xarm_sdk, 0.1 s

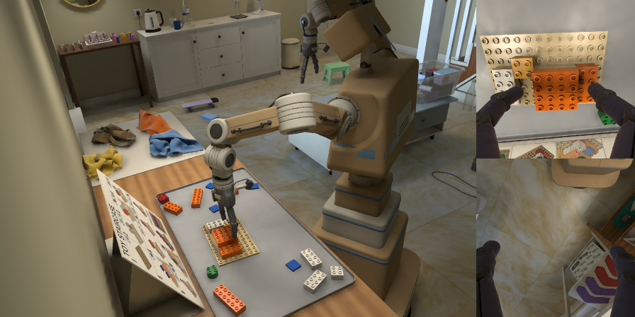R 348 -213 272, 0 0 -100, 0 100 0, 126, tips 0 -74 146, 0 74 147. L 216 626 79, 0 0 -100, -83 56 0, 76, tips 0 46 146, 0 -46 146. Base. Camera -360 1306 814, 53 -69 -50, -82 -57 -8
right.set_servo_cartesian([348.4, -213.0, 272.0, 180.0, -0.1, 180.0])
right.set_gripper_position(850)
right.move_thumb(0.0, -74.4, 146.1)
right.move_index(0.0, 73.7, 146.7)
left.set_servo_cartesian([216.3, 626.1, 79.0, 180.0, -0.1, -124.4])
left.set_gripper_position(513)
left.move_thumb(0.0, 46.4, 145.6)
left.move_index(0.0, -46.4, 146.5)
base.move(0.0, 0.0, 0.0)

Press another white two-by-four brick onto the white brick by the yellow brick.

right.set_servo_cartesian([348.7, -213.0, 271.8, 179.9, 0.0, 180.0])
right.move_index(0.0, 73.6, 146.8)
left.set_servo_cartesian([204.9, 627.4, 81.7, 179.9, -0.2, -123.4])
left.set_gripper_position(425)
left.move_thumb(0.0, 37.4, 145.6)
left.move_index(0.0, -37.4, 146.5)
base.move(0.2, -0.1, 0.0)
